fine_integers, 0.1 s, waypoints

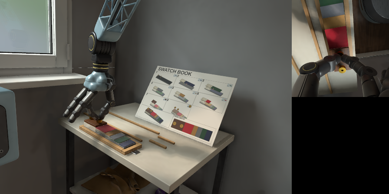R 638 214 878, 0 0 -100, -94 35 0, 0, tips 0 -11 175, 30 118 162, 0 11 178, -30 118 162. Camera 70 -338 1158, 83 50 -24, 53 -84 9
63780,21409,87843,17864,-25836,-89,0,0,-1059,17467,3034,11831,16234,0,1139,17813,-3034,11849,16230

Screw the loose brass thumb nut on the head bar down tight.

63864,21453,87831,14502,-27871,-105,19,0,943,16403,3034,11269,16648,0,-2365,15740,-3034,11266,16655
